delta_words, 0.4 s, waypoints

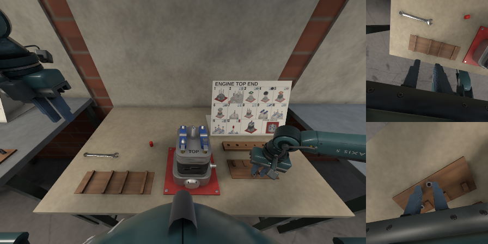R 304 480 239, 0 100 1, -94 0 34, 22. L -332 210 261, 0 100 -1, 100 0 0, 29. Base. Head 0 41. Camera 526, 0 66 75, 100 0 0

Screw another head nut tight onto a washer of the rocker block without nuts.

R left 4 down 22 away 3 ccw 1 open 1 L right 0
